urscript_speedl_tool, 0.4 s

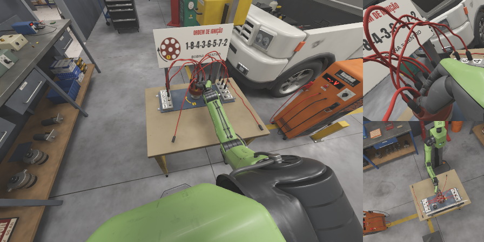R 106 530 657, -62 43 65, 74 4 68, 0, tips 16 38 123, 17 58 125, 6 44 66, -10 41 58. Base. Head -18 56. Camera 701, 0 83 56, 100 0 0

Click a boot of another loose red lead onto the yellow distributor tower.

speedl(in_tool([-0.034, -0.012, 0.017, 0.02, 0.00, -0.03]), a=5)
rq_move(255)
set_thumb([0.000, 0.000, 0.000])
set_index([0.000, 0.000, 0.000])
set_middle([0.000, 0.003, -0.008])
set_ring([0.000, 0.003, -0.004])
set_base([0.000, 0.000, 0.000])
set_head([0.00, 0.00])
